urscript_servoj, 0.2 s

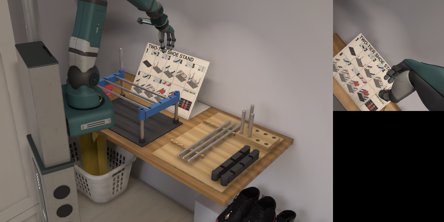R joints -25 11 112 19 -2, 536 239 336, 2 -2 -100, 89 45 1, 30, tips 15 24 124, 23 69 126, 6 69 125. Torso joints 698. Base. Camera -290 -1240 929, 43 76 -48, 88 -48 2
servoj([-0.4392, 0.1893, 1.9628, 0.3373, -0.0413])
rq_move(175)
set_thumb([0.015, 0.024, 0.124])
set_index([0.023, 0.069, 0.126])
set_middle([0.006, 0.069, 0.125])
set_torso([0.698])
set_base([0.000, 0.000, 0.0000])

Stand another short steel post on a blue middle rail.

servoj([-0.3338, 0.2168, 1.9262, 0.3462, -0.0417])
rq_move(176)
set_middle([0.006, 0.070, 0.125])
set_base([0.000, 0.000, 0.0002])
